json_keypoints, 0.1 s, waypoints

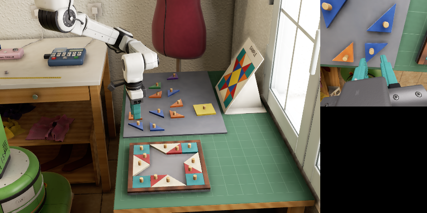R 597 -83 808, 0 0 -100, 25 -97 0, 29. Base. Camera 653 -1467 1652, 3 86 -51, 100 -5 -3
{"arm": {"points": [597.2, -82.7, 927.9, 591.0, -58.6, 807.9, 603.4, -106.6, 807.8]}, "base": [0.0, 0.0, 0.000]}

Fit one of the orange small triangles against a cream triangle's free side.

{"arm": {"points": [589.8, -42.8, 927.9, 582.8, -18.2, 808.0, 595.5, -66.1, 807.7]}, "base": [-0.1, -0.3, 0.000]}
